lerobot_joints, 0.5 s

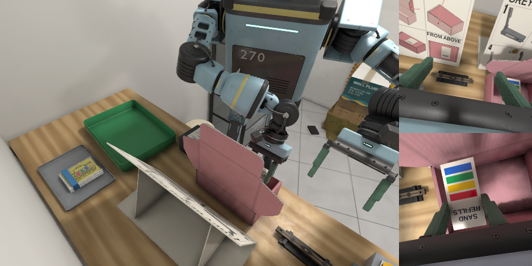R joints 99 -7 -104 81 61 -84 115, 476 87 121, 41 -12 -90, -35 -93 -4, 55. L joints 74 56 -52 111 59 -65 27, 572 262 270, 65 -27 -71, -38 -92 0, 110. Torso joints 486. Base. Camera 971 96 704, -69 -29 -67, -39 92 0
{"right_j1.pos": 98.7, "right_j2.pos": -6.7, "right_j3.pos": -104.0, "right_j4.pos": 80.9, "right_j5.pos": 61.2, "right_j6.pos": -83.8, "right_j7.pos": 114.5, "right_grip.pos": 50, "left_j1.pos": 73.7, "left_j2.pos": 56.5, "left_j3.pos": -51.8, "left_j4.pos": 111.3, "left_j5.pos": 58.9, "left_j6.pos": -65.4, "left_j7.pos": 26.6, "left_grip.pos": 100, "t1.pos": 486.1, "forward.pos": 0.0, "left.pos": 0.0, "turn_left.pos": 0.0}

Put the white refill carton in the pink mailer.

{"right_j1.pos": 93.6, "right_j2.pos": -8.3, "right_j3.pos": -107.8, "right_j4.pos": 75.3, "right_j5.pos": 57.7, "right_j6.pos": -79.0, "right_j7.pos": 114.2, "right_grip.pos": 42, "left_j1.pos": 73.5, "left_j2.pos": 56.5, "left_j3.pos": -51.9, "left_j4.pos": 111.2, "left_j5.pos": 58.9, "left_j6.pos": -65.3, "left_j7.pos": 26.5, "left_grip.pos": 100, "t1.pos": 486.9, "forward.pos": 0.0, "left.pos": 0.0, "turn_left.pos": 0.0}
